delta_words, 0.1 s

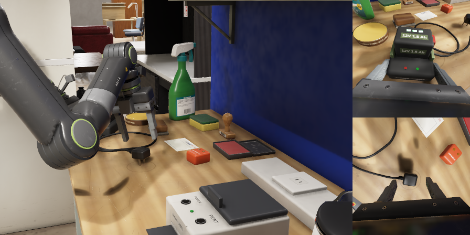R -97 335 1015, 19 98 9, 95 -16 -26, 69. L -277 391 1301, 81 55 -20, -24 0 -97, 100. Camera 1264, 0 27 96, 100 1 0

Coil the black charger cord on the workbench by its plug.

R right 0 tipaway 5 cw 24 tipleft 2 L right 0 tipaway 0 close 15
